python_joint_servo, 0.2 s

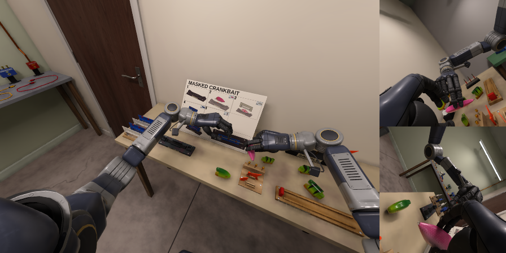R joints 44 58 -61 66 114 -81 -103, 554 -134 134, 31 50 -81, -30 86 42, 30, tips 15 24 124, 23 68 125, 6 70 125, -10 43 56, -22 42 51. L joints 23 53 -46 62 114 -75 -75, 547 -9 182, 0 -70 -72, 1 72 -70, 30, tips 15 -24 124, 24 -69 126, 6 -69 125, -10 -40 66, -22 -39 60. Torso joints 586. Base. Camera 115 21 614, 71 19 -68, 26 -97 0
right.servo_j([0.775, 1.019, -1.069, 1.149, 1.986, -1.412, -1.794])
right.gripper.move(0.030)
right.move_thumb(0.015, 0.024, 0.124)
right.move_index(0.023, 0.068, 0.125)
right.move_middle(0.006, 0.070, 0.125)
right.move_ring(-0.010, 0.043, 0.056)
right.move_little(-0.022, 0.042, 0.051)
left.servo_j([0.407, 0.928, -0.811, 1.084, 1.984, -1.312, -1.315])
left.gripper.move(0.030)
left.move_thumb(0.015, -0.024, 0.124)
left.move_index(0.024, -0.069, 0.126)
left.move_middle(0.006, -0.069, 0.125)
left.move_ring(-0.010, -0.040, 0.066)
left.move_little(-0.022, -0.039, 0.060)
torso.move(0.586)
base.move(0.000, 0.000, 0.000)

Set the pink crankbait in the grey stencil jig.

right.servo_j([0.672, 0.973, -1.031, 1.092, 2.082, -1.478, -1.919])
right.gripper.move(0.015)
right.move_thumb(0.015, 0.031, 0.123)
right.move_index(0.023, 0.064, 0.124)
right.move_middle(0.006, 0.065, 0.124)
right.move_ring(-0.011, 0.042, 0.057)
right.move_little(-0.021, 0.041, 0.052)
left.servo_j([0.407, 0.927, -0.811, 1.084, 1.984, -1.312, -1.316])
left.move_thumb(0.015, -0.024, 0.125)
left.move_little(-0.021, -0.040, 0.059)
